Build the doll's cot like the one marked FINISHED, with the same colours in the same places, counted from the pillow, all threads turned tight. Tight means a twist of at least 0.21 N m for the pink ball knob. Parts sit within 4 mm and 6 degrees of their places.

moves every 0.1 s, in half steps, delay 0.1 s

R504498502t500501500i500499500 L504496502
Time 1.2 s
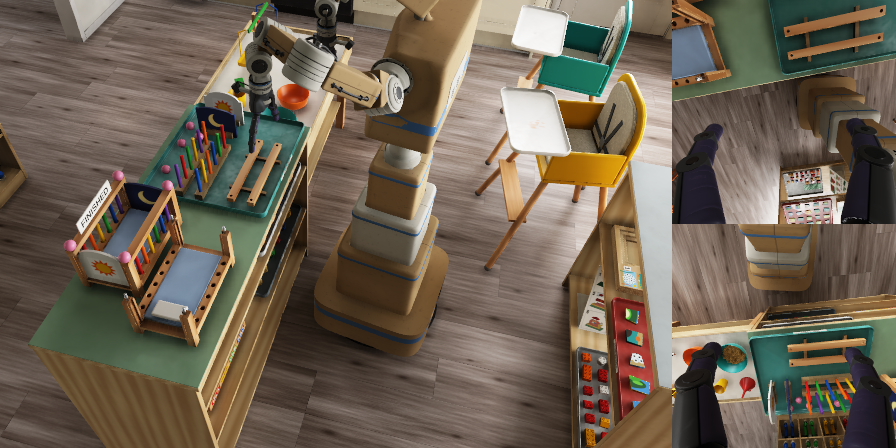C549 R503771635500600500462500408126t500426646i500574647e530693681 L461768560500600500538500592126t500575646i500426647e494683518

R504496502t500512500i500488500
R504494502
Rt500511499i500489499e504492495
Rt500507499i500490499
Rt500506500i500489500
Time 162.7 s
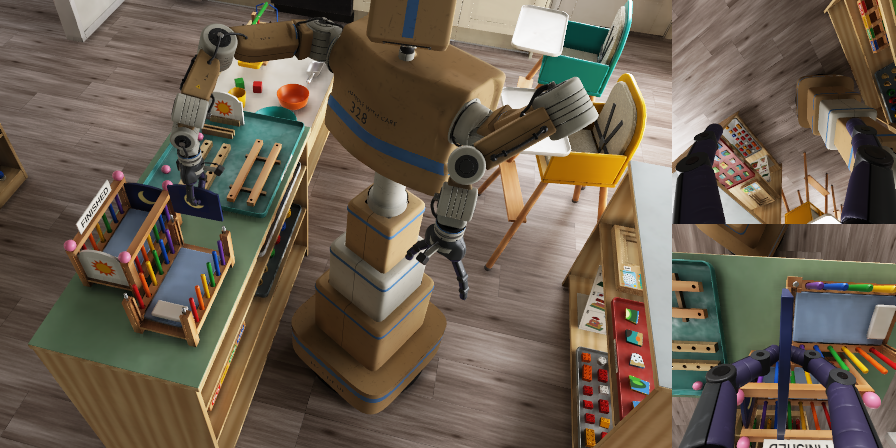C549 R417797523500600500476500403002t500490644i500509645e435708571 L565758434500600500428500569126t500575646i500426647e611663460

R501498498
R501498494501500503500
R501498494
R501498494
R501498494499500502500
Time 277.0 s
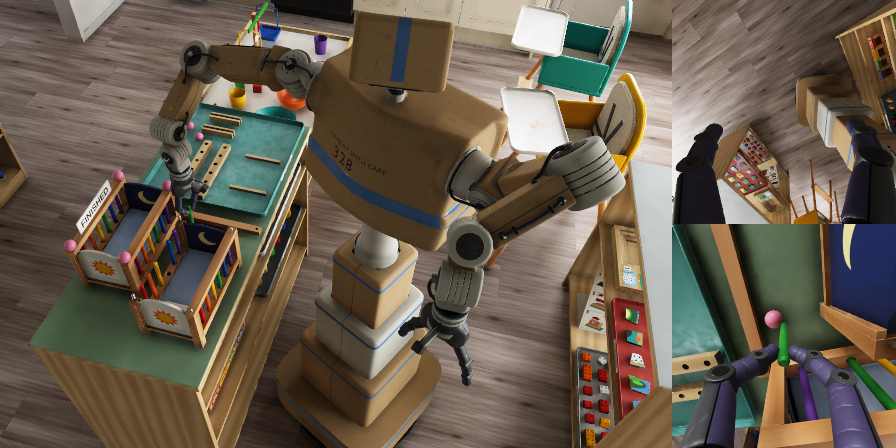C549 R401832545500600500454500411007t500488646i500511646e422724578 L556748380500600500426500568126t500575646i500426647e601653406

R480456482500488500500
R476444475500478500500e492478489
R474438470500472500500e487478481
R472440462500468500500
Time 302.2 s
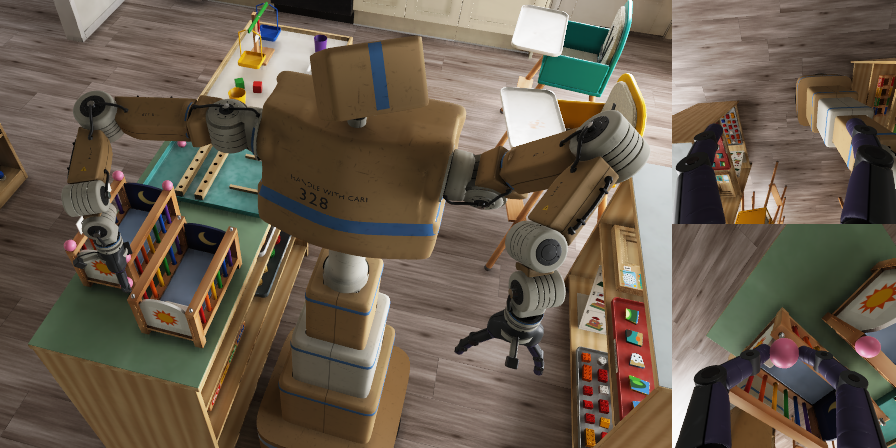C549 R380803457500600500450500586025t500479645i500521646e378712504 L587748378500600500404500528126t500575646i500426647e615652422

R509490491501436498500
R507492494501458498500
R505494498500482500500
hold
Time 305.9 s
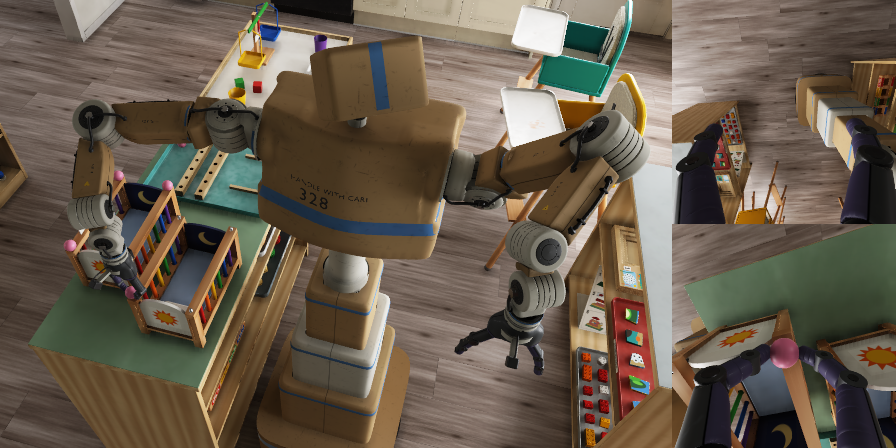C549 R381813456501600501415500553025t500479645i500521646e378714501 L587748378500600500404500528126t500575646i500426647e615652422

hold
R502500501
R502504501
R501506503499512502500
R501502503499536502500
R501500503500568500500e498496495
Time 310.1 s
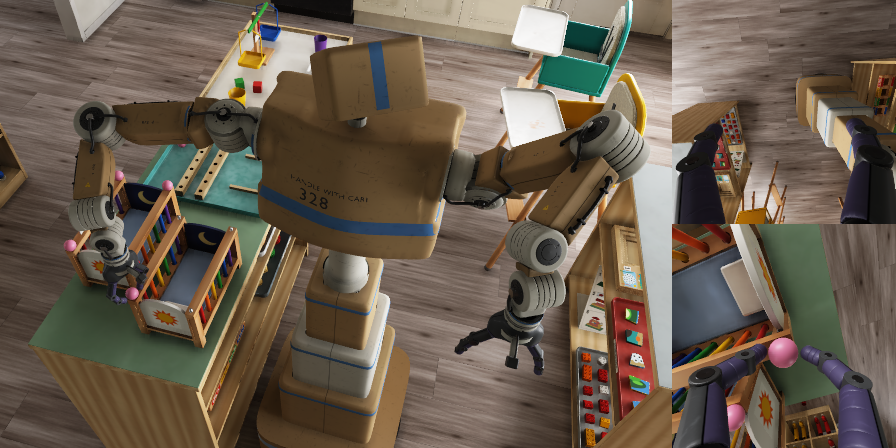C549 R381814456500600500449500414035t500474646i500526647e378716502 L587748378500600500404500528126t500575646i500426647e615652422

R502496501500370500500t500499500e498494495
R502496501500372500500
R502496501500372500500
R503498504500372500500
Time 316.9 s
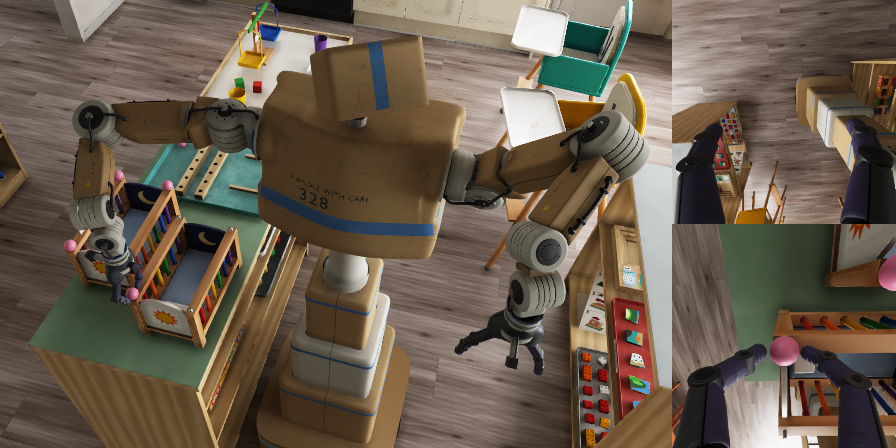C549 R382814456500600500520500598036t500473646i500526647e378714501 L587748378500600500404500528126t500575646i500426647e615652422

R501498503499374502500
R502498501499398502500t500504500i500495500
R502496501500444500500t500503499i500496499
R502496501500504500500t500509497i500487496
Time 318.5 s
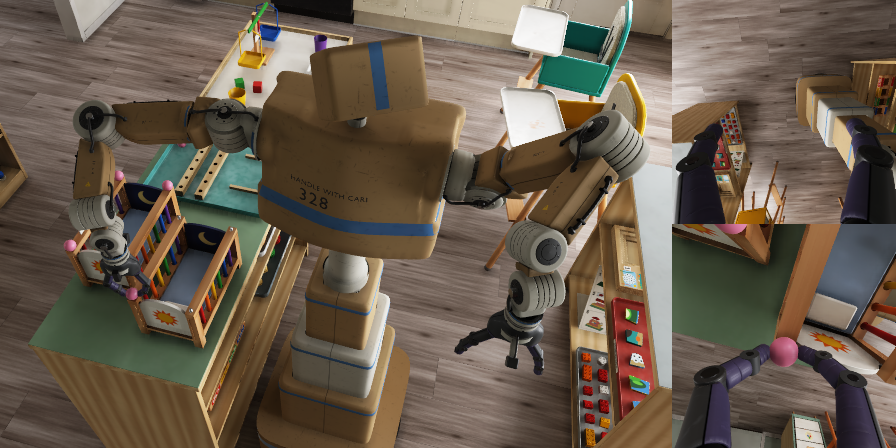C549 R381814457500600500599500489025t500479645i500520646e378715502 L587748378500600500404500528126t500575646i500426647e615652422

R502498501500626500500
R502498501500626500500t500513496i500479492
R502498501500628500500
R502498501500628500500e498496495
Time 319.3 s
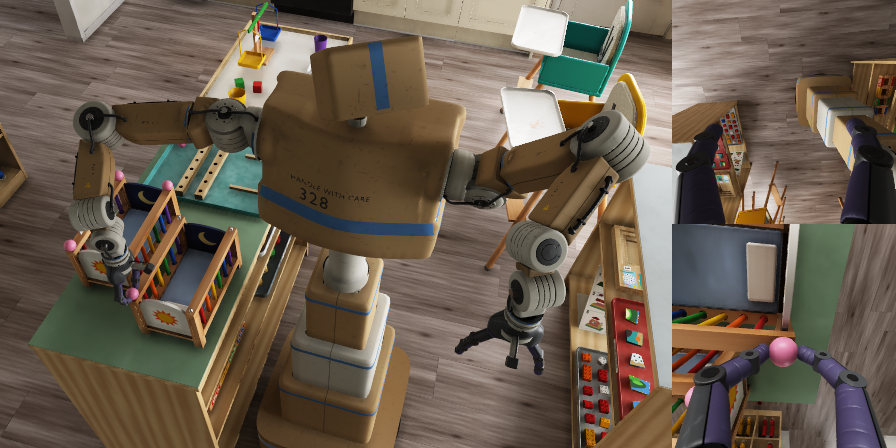C549 R381814456499600500468500405025t500478646i500520646e378715501 L587748378500600500404500528126t500575646i500426647e615652422

R501498503498622499500t500512496i500481493
R502498501500602500500t500507498i500489497
R504498502500564500500t500501500i500499500
R504498502500528500500t500498500i500502500
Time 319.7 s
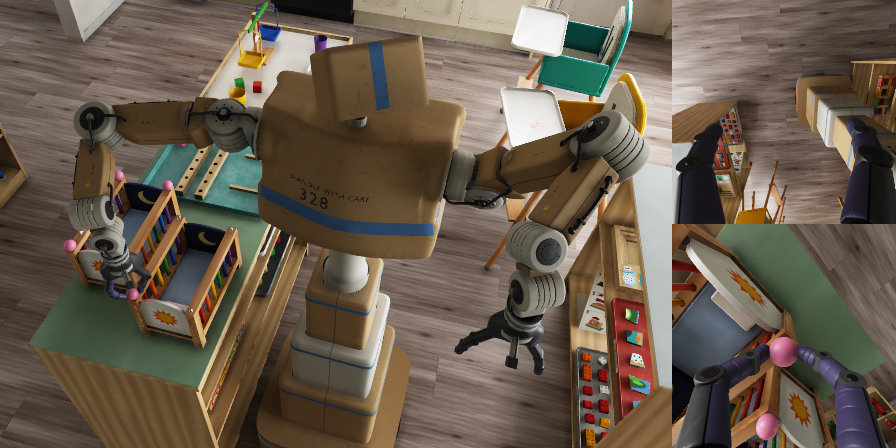C549 R381814457500600500411500455026t500478646i500521647e378716502 L587748378500600500404500528126t500575646i500426647e615652422

Rt500496500i500503500
Rt500496500
hold
Rt500499500
R502496501499478502500i500502500
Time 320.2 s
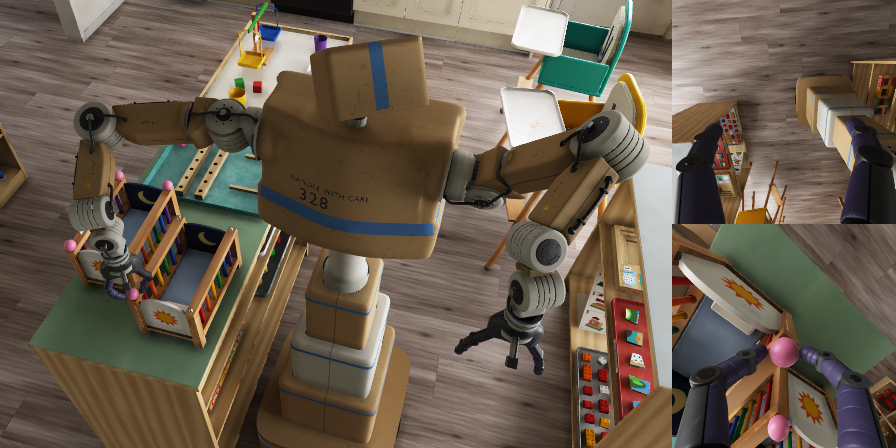C549 R382815457500600500408500461033t500474646i500524647e378716502 L587748378500600500404500528126t500575646i500426647e615652422

R502496501499432502500
R502496501500394500500
R502498501500374500500t500499500
R502498501500374500500
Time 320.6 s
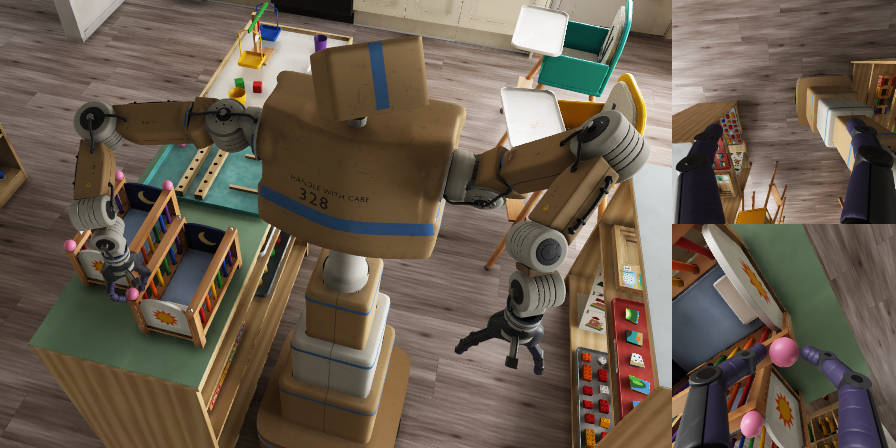C549 R382814457500600500432500427035t500474646i500526647e378716502 L587748378500600500404500528126t500575646i500426647e615652422

R501496503500374500500e498494495
R503496504500374500500
R502496501500370500500
R504498502502372501500
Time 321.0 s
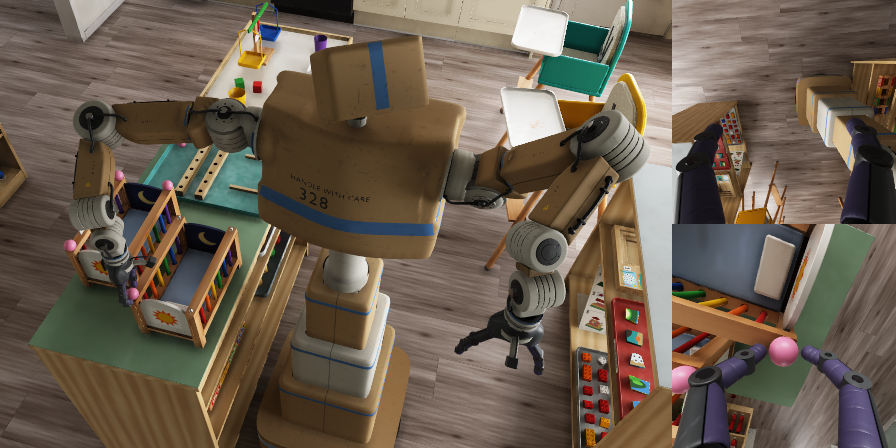C549 R381814456500600500514500401036t500473646i500526647e378715502 L587748378500600500404500528126t500575646i500426647e615652422

R504498502500374500500
R504498502500372500500
R501496503500374500500
R502496501499374502500
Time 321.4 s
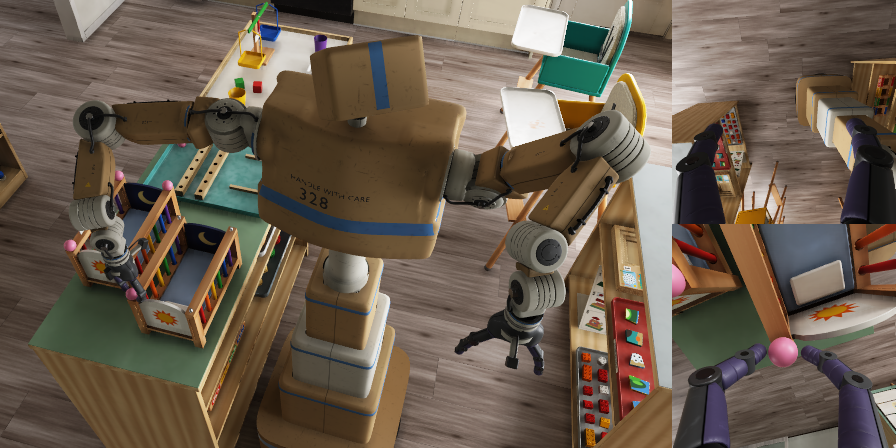C549 R382815457500600500586500450036t500473646i500526647e378715502 L587748378500600500404500528126t500575646i500426647e615652422

R501496503499374502500
R504498502500374500500
R504498502502372501500
R502498501500372500500e497494492
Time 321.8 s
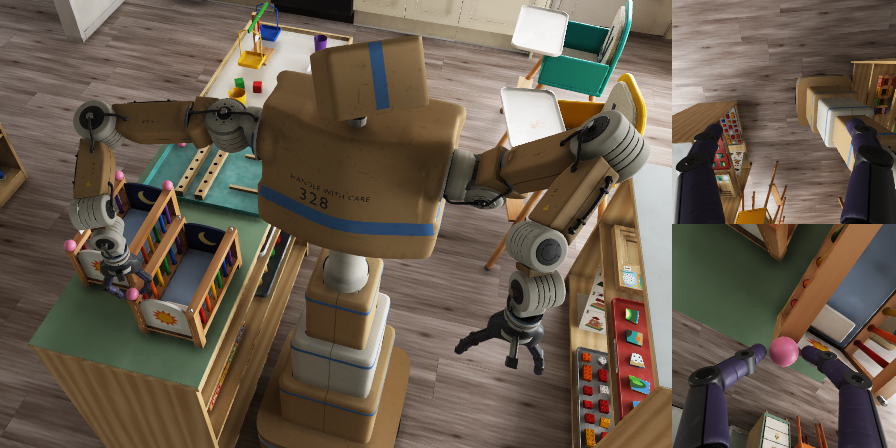C549 R382814457500600500594500535036t500473646i500526647e378715502 L587748378500600500404500528126t500575646i500426647e615652422

R501496503500374500500
R502496501499374502500
R503496504499374502500
R501496503500374500500t500505500i500494500
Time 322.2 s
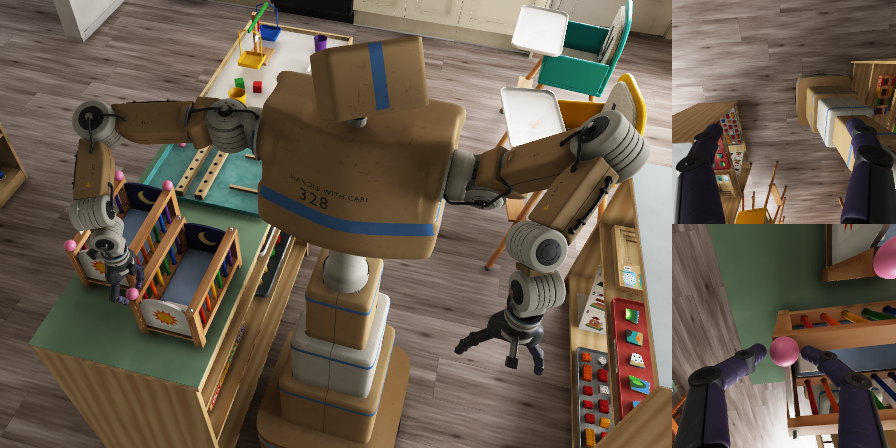C549 R382815457500600500530500595036t500473646i500526647e378714501 L587748378500600500404500528126t500575646i500426647e615652422

R501496503500374500500
R502498501500398500500t500505500
R504498502500444500500t500503499i500495498
R504498502500502500500t500510497i500483494
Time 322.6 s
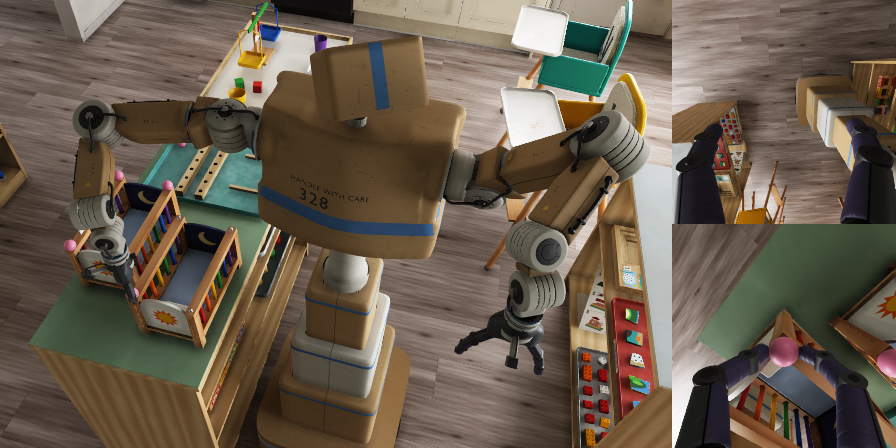C549 R381814457500600500449500586029t500477646i500522647e378714501 L587748378500600500404500528126t500575646i500426647e615652422

R502496501500562500500t500517493i500474488
R502496501500602500500i500475490
R502496501500620500500
R502498501499624502500
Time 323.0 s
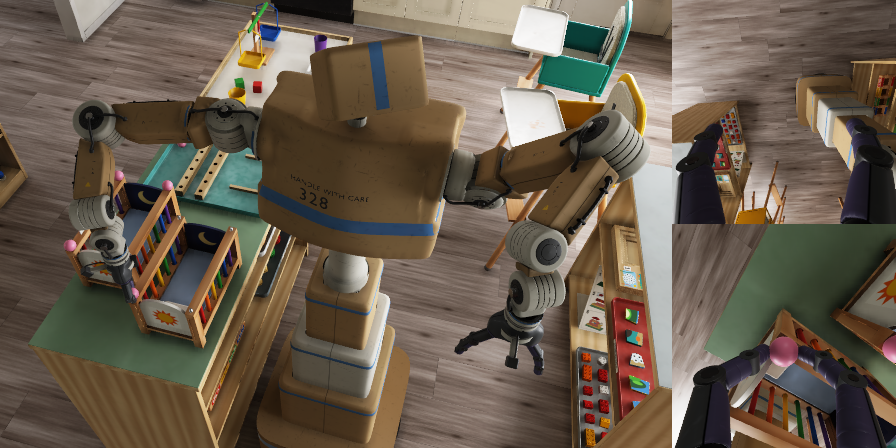C549 R381815457500600500478500598025t500479645i500520646e378715501 L587748378500600500404500528126t500575646i500426647e615652422

R504498502499626502500
R504496502500628500500e498498495
R502496501500628500500
R502498501500626500500
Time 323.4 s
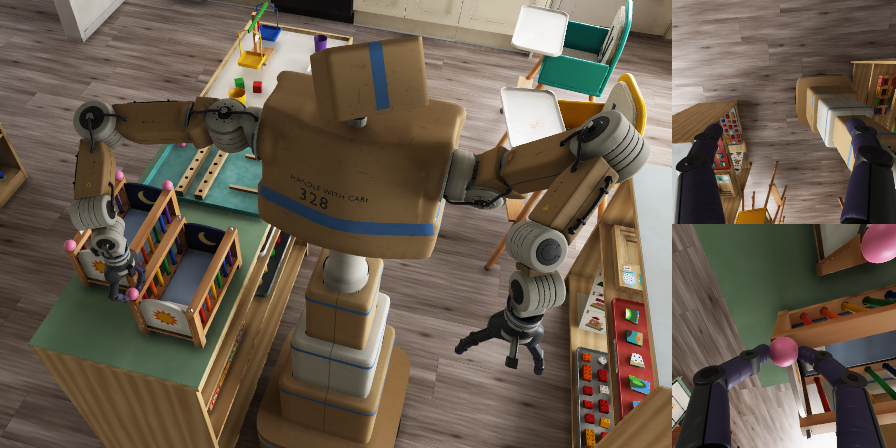C549 R382815457500600500562500579025t500478645i500520646e378715502 L587748378500600500404500528126t500575646i500426647e615652422

R504498502500626500500
R502496501500628500500
R502498501500626500500
R504498502498628499500
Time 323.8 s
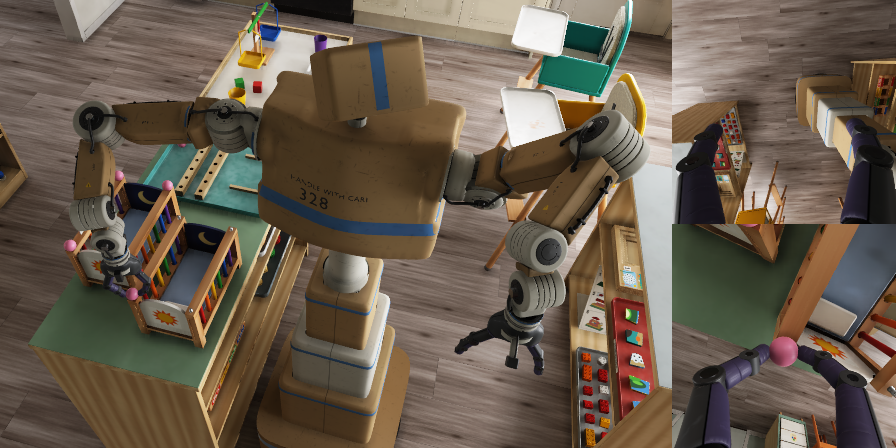C549 R382815457500600500600500501025t500479645i500520646e378715501 L587748378500600500404500528126t500575646i500426647e615652422

R504496502498628499500
R504498502500628500500
R504498502500628500500e497494492
R504496502500628500500
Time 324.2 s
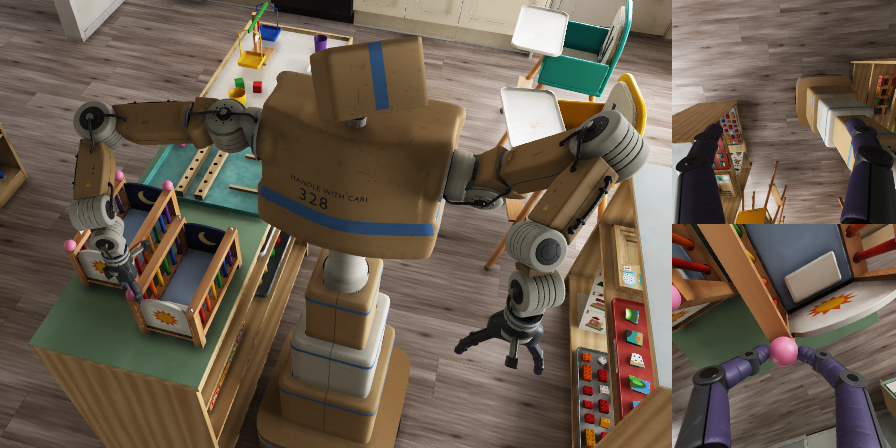C549 R381815456500600500563500423025t500478645i500520646e378716502 L587748378500600500404500528126t500575646i500426647e615652422

R504496502500628500500
R504498502500626500500
R504498502498628499500
R504498502498626499500
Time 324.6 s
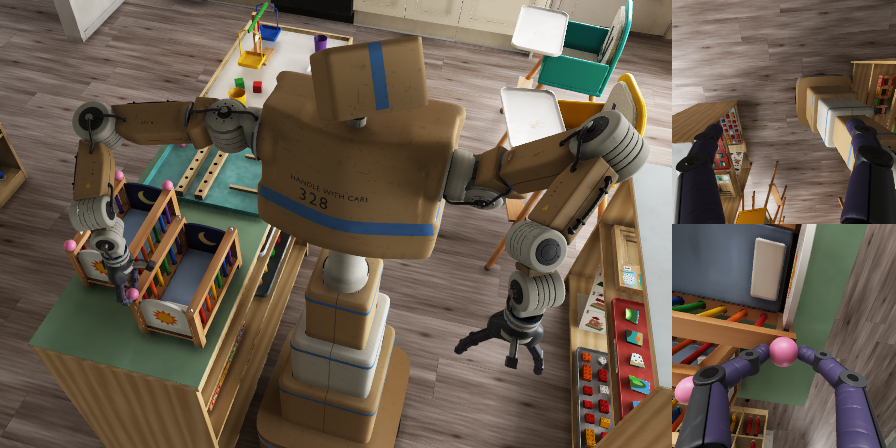C549 R381815456500600500479500402025t500479645i500520646e378715501 L587748378500600500404500528126t500575646i500426647e615652422

R504498502500620500500
R504498502500600500500t500509498i500486496
R504498502500564500500t500501500i500498500
R504496502499528502500t500498500i500502500
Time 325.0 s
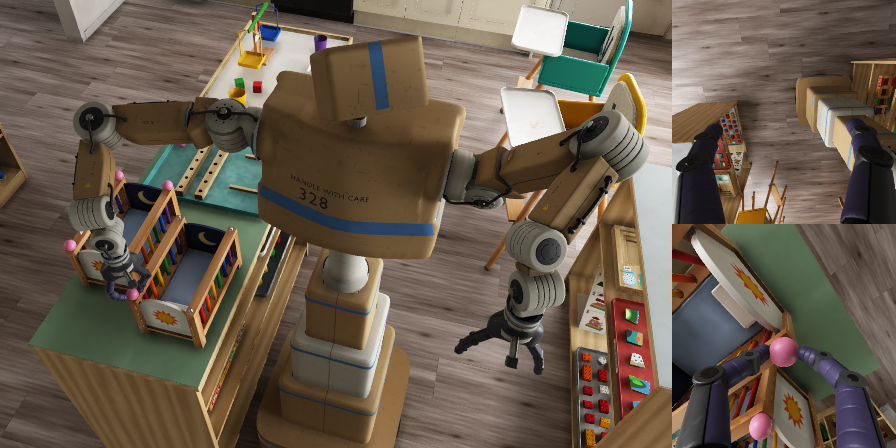C549 R381815457500600500414500449025t500479645i500521646e378715501 L587748378500600500404500528126t500575646i500426647e615652422

Rt500496500i500503500
hold
Rt500498500
Rt500501500
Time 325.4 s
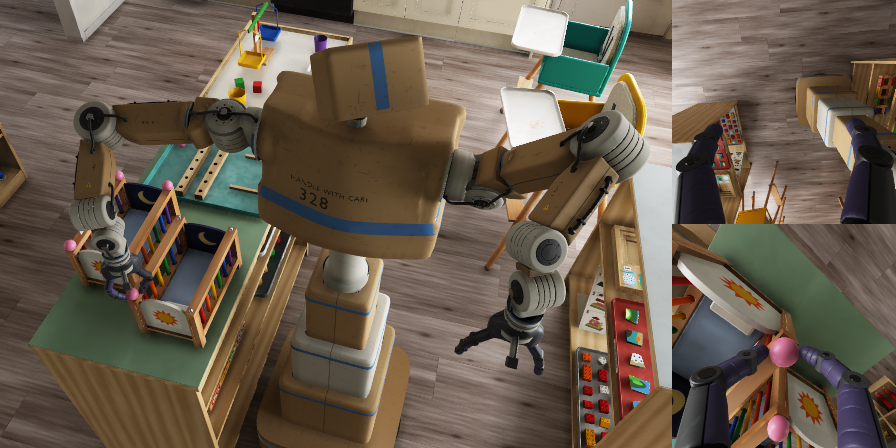C549 R382815457499600500408499461033t500475645i500524647e378715502 L587748378500600500404500528126t500575646i500426647e615652422

R502498501500478500500t500501500i500501500
R502498501500432500500t500499500
R502498501500392500500i500502500
R502496501500378500500
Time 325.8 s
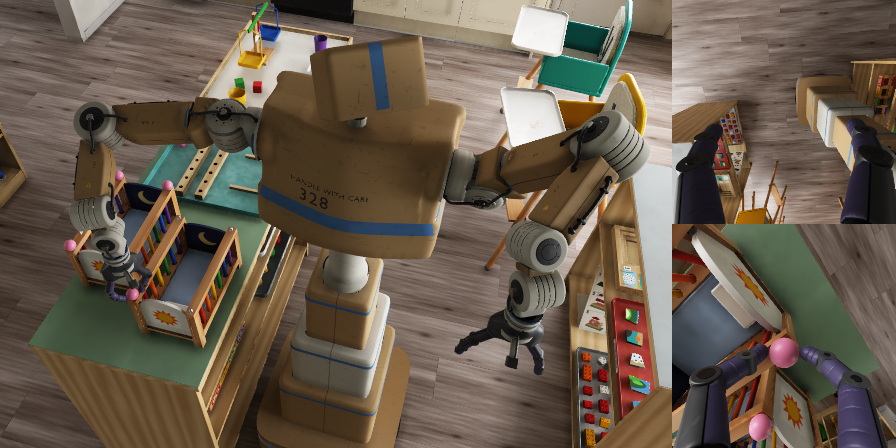C549 R382815457500600500424500435033t500475645i500525647e378716502 L587748378500600500404500528126t500575646i500426647e615652422

R502496501500372500500
R501496503500374500500
R501498503500374500500
R504498502502372501500
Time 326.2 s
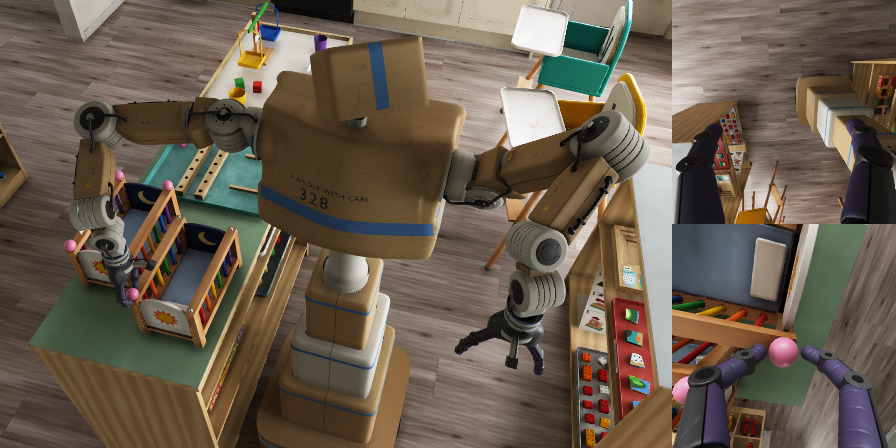C549 R381815457500600500502500400036t500474645i500526647e378716502 L587748378500600500404500528126t500575646i500426647e615652422

R504496502502372501500e497494488
R502496501500374500500
R502496501500374500500
R503498504500370500500
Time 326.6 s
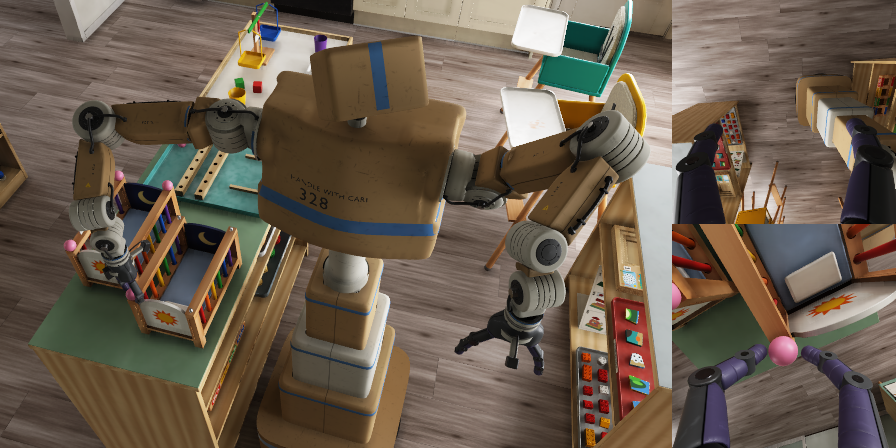C549 R381815456500600500580500439036t500474645i500526647e378715501 L587748378500600500404500528126t500575646i500426647e615652422

R504498502500372500500
R502496501500374500500
R502496501499372502500
R502496501499374502500
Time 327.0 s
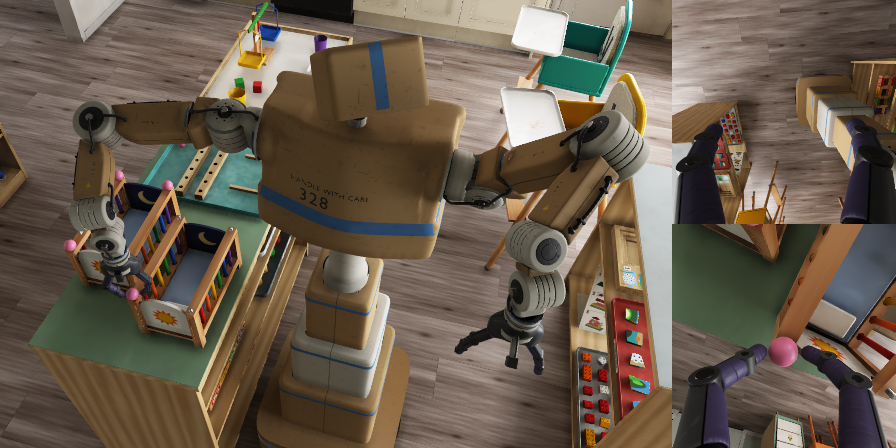C549 R382815457500600500597500526036t500474645i500526647e378715501 L587748378500600500404500528126t500575646i500426647e615652422

R503498504500374500500
R503498504500374500500
R502498501500372500500
R502496501500374500500
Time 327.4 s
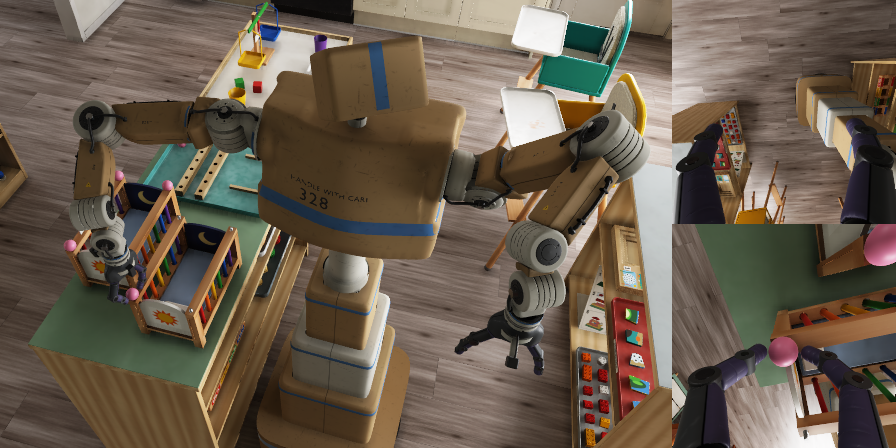C549 R382815457500600500541500591036t500474645i500526647e378715501 L587748378500600500404500528126t500575646i500426647e615652422

R502496501500372500500t500504501i500494500
R501496503499372502500e497492492
R501498503499396502500
R502496501500442500500t500503499i500495498
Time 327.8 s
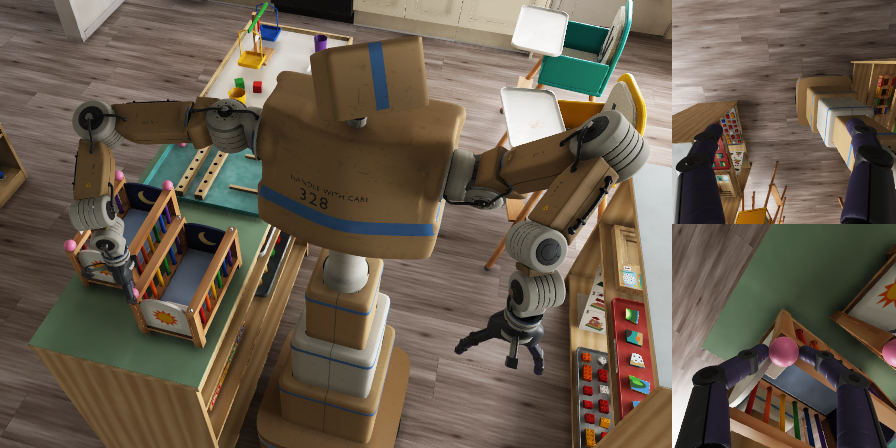C549 R381815457500600500455500589029t500477646i500523647e378714501 L587748378500600500404500528126t500575646i500426647e615652422

R504498502500502500500t500510496i500484494
R504496502500562500500t500517493i500475489
R504496502500602500500i500476490
R502496501500620500500t500516494i500475490
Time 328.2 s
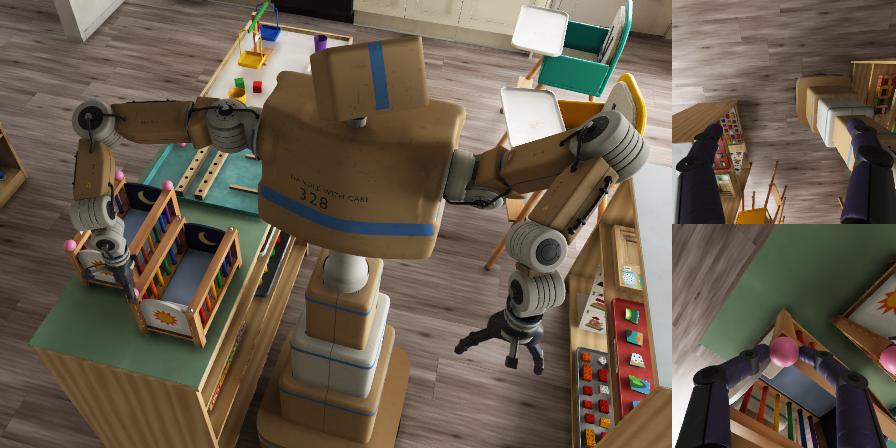C549 R382815457500600500468500595026t500478646i500521646e378714501 L587748378500600500404500528126t500575646i500426647e615652422

R502496501500626500500t500517494i500474490
R502496501500628500500
R504496502500626500500
R504496502500626500500
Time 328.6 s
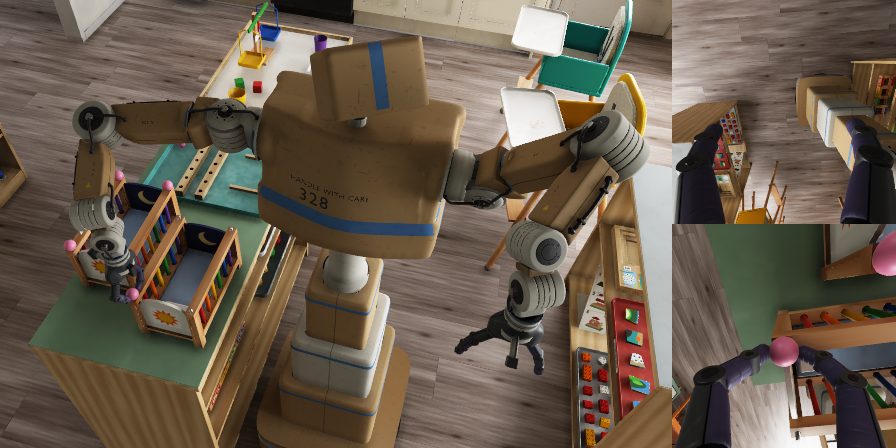C549 R382815457500600500553500585026t500479646i500521646e378715501 L587748378500600500404500528126t500575646i500426647e615652422

R503496504500626500500t500515494i500477490
R501496503500626500500i500478491
R504498502500626500500t500514495i500479492
R504498502500628500500
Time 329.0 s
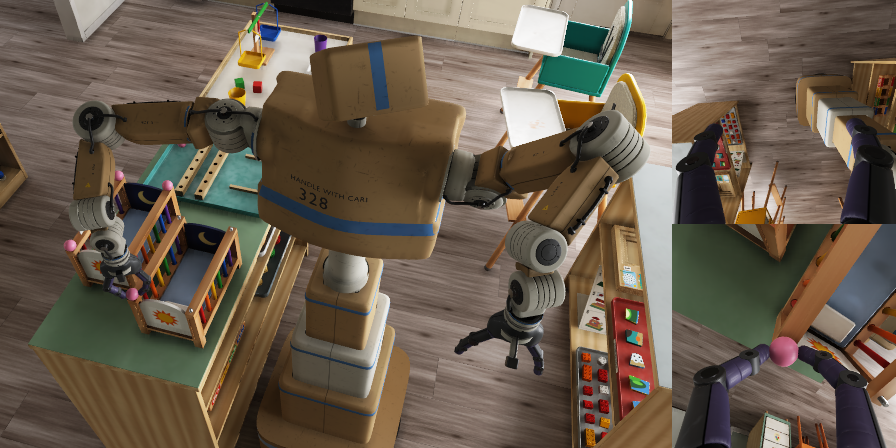C549 R381815457500600500599500513026t500478646i500521646e378715501 L587748378500600500404500528126t500575646i500426647e615652422

R504496502500628500500i500480492
R504496502500626500500
R504496502500630500500e497494492
R504496502500628500500
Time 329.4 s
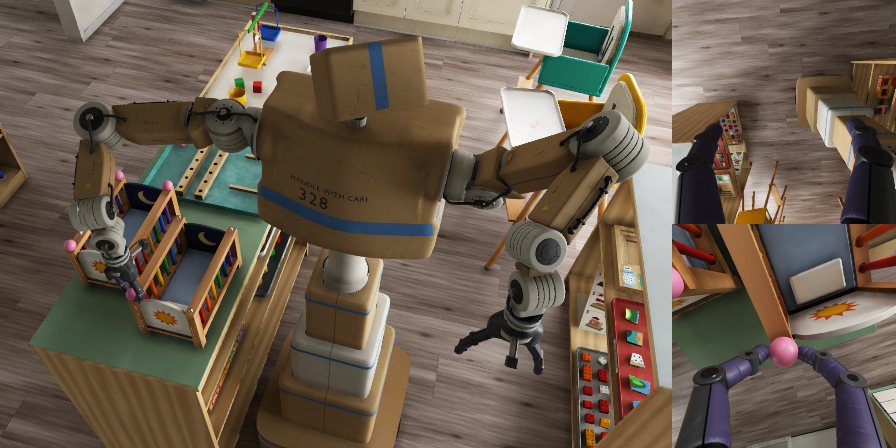C549 R381815457500600500572500430026t500478646i500521646e378716502 L587748378500600500404500528126t500575646i500426647e615652422

R504496502500626500500
R504498502500626500500
R502496501500628500500
R502498501498630499500
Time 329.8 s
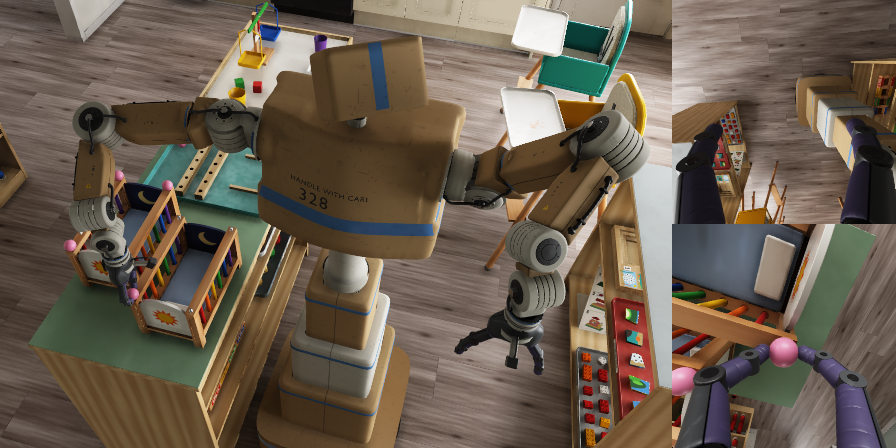C549 R382815457500600500490500400026t500478646i500521646e378715501 L587748378500600500404500528126t500575646i500426647e615652422

R504498502497626501500
R504496502499622502500
R504498502500600500500t500508498i500488496
R502498501500560500500t500501500i500498500
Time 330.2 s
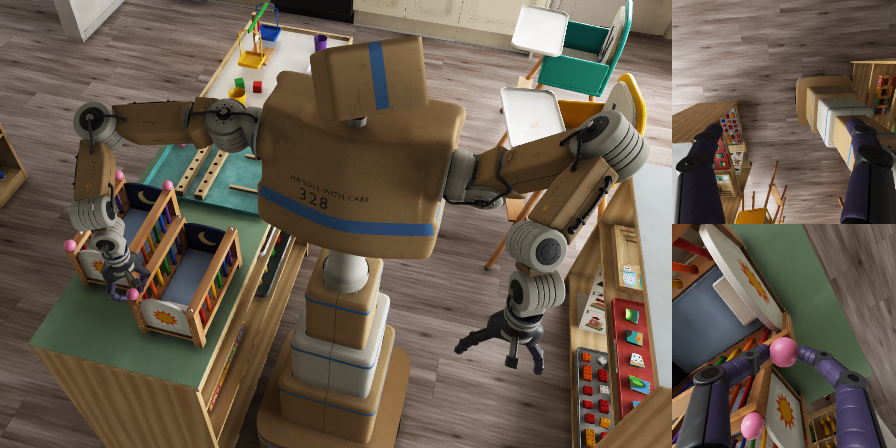C549 R381815457500600500418500443026t500479645i500521646e378716501 L587748378500600500404500528126t500575646i500426647e615652422

R502496501500528500500t500498500i500502500
Rt500496500i500503500
hold
hold
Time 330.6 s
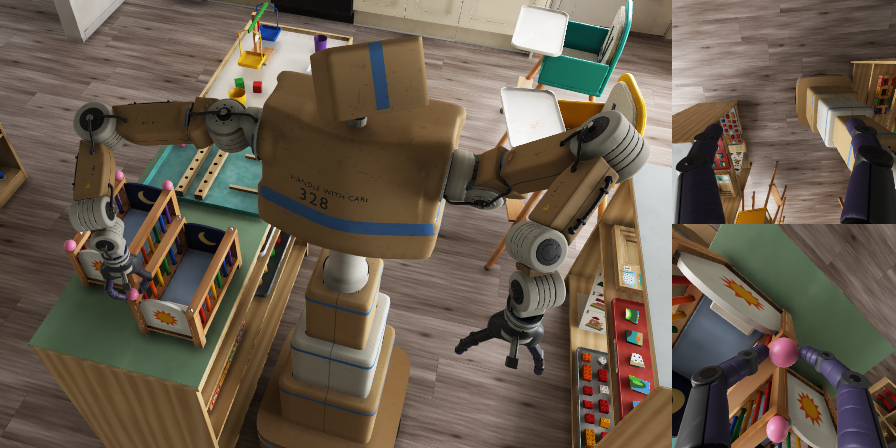C549 R382815456500600500408500460032t500476646i500524647e378716501 L587748378500600500404500528126t500575646i500426647e615652422

Ri500502500
R503498504500486500500
R503496504500456500500
R502494501500422500500t500499500
R502494501500396500500
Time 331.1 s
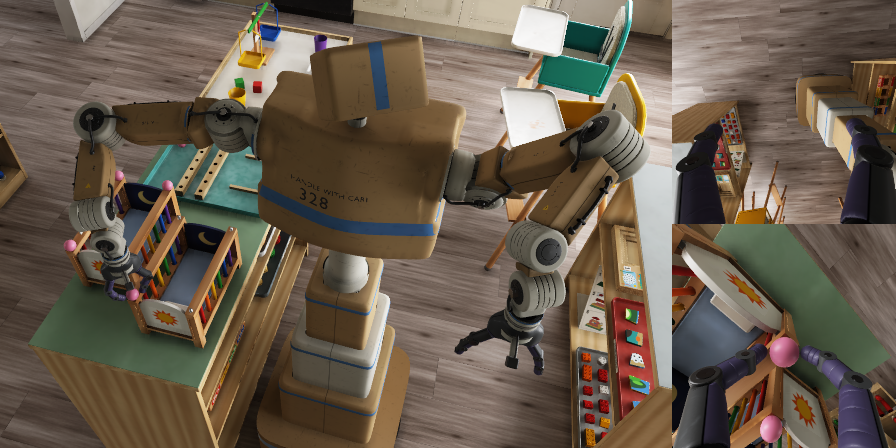C549 R382815457500600500415500448035t500474646i500526647e378716501 L587748378500600500404500528126t500575646i500426647e615652422

R502496501500380500500
R504496502500374500500
R504496502500374500500
R502498501500374500500e498496495
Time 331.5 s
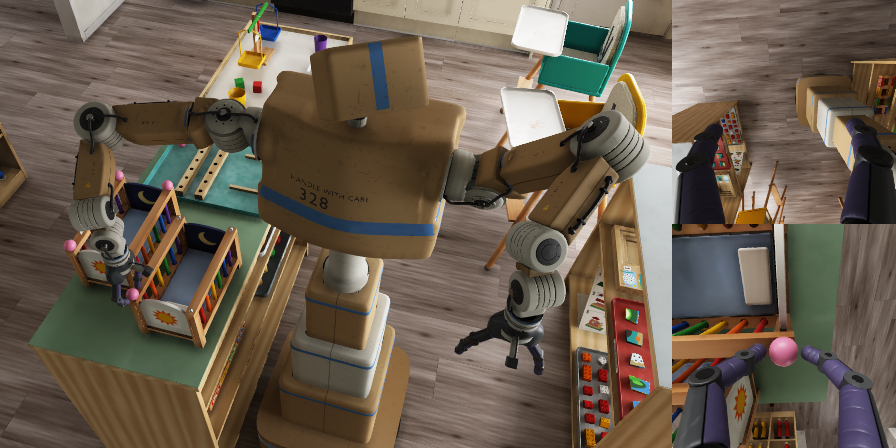C549 R382815456500600500477500403036t500473646i500526647e378716501 L587748378500600500404500528126t500575646i500426647e615652422

R502498501500372500500
R502496501500372500500
R503496504500382500500t500501500
R503496504500396500500
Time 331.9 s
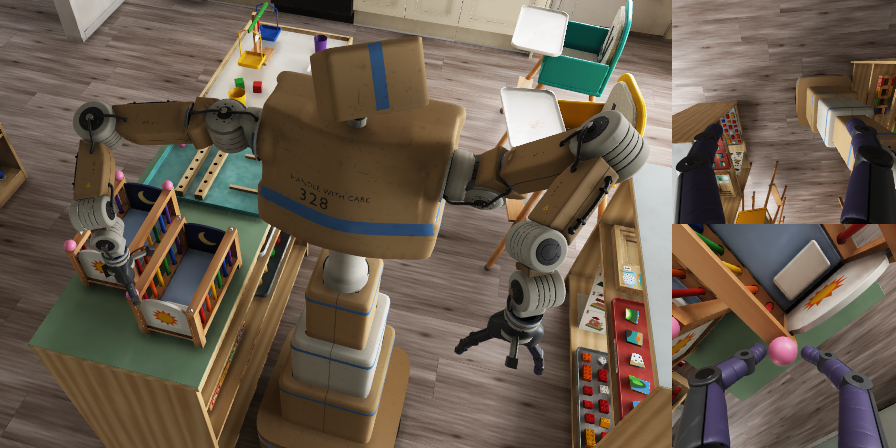C549 R382815456500600500561500421036t500473646i500526647e378715501 L587748378500600500404500528126t500575646i500426647e615653422

R504498502500428500500
R502498501500462500500
hold
hold
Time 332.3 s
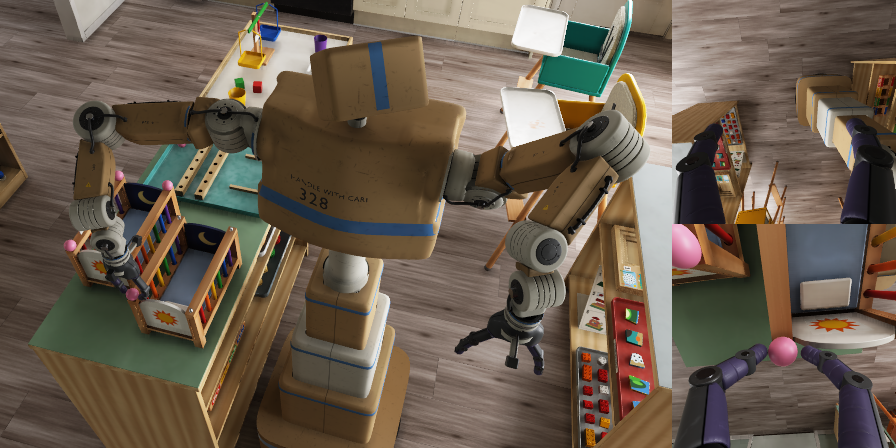C549 R382815457500600500593500464035t500474646i500526647e378715501 L587748378500600500404500528126t500575646i500426647e615652422

hold
Rt500504500i500495500
hold
Rt500504500i500495500
Rt500499500i500495500
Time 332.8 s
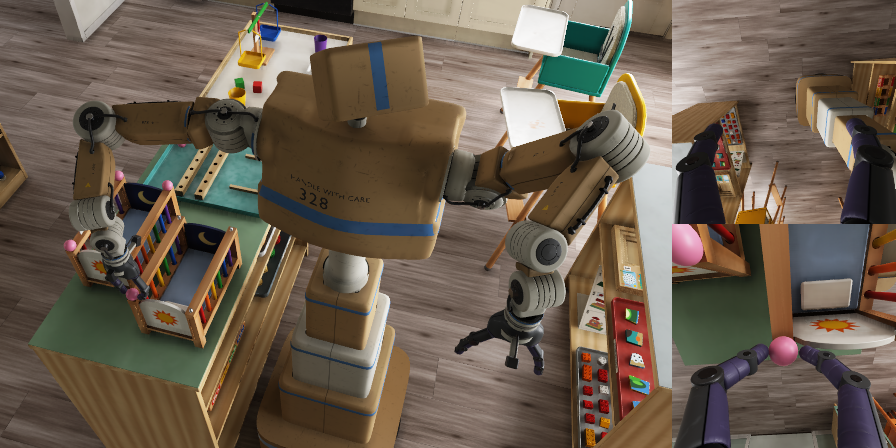C549 R382815457500600500593500464030t500477646i500523647e378715501 L587748378500600500404500528126t500575646i500426647e615652422

Rt500503499i500495498
Rt500512496i500482493
Rt500521492i500472487
Rt500523491i500469485
R504498502500514500500i500469485
R504500502499544502500t500522491
